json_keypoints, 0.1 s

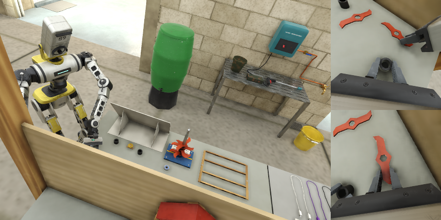R 654 -253 15, 49 10 -87, 20 -98 0, 22. L 605 -141 22, 58 -44 -68, -60 -80 0, 32. Base. Camera 1280 -560 1169, -38 65 -66, 76 62 18
{"right": {"points": [595.6, -265.6, 119.4, 650.1, -232.7, 15.5, 658.6, -274.1, 15.5]}, "left": {"points": [535.2, -88.3, 103.7, 589.1, -162.1, 21.6, 620.7, -120.4, 21.5]}, "base": [0.0, 0.0, 0.000]}

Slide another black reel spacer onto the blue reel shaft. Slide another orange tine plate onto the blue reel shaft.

{"right": {"points": [595.4, -264.7, 129.3, 652.2, -242.6, 25.5, 656.3, -262.3, 25.5]}, "left": {"points": [535.3, -88.3, 113.7, 592.1, -158.1, 31.6, 617.7, -124.3, 31.5]}, "base": [-0.1, 0.0, 0.000]}
